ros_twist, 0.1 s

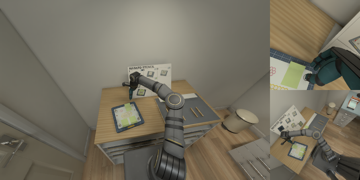R 545 94 82, -52 21 -83, 83 -10 -54, 19, tips 13 23 104, 17 56 105, 3 55 105. Base. Camera 22 145 660, 73 -13 -68, -17 -99 0

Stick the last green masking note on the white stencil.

twist: {linear: {x: -0.029, y: -0.108, z: 0.026}, angular: {x: 0.03, y: 0.12, z: -1.03}}
gripper: {position: 0.019}
thumb: {thumb_x: 0.000, thumb_y: 0.000, thumb_z: 0.000}
index: {index_x: 0.000, index_y: 0.000, index_z: 0.000}
middle: {middle_x: 0.000, middle_y: 0.000, middle_z: 0.000}
cmd_vel: {linear: {x: 0.000, y: 0.000}, angular: {z: 0.00}}
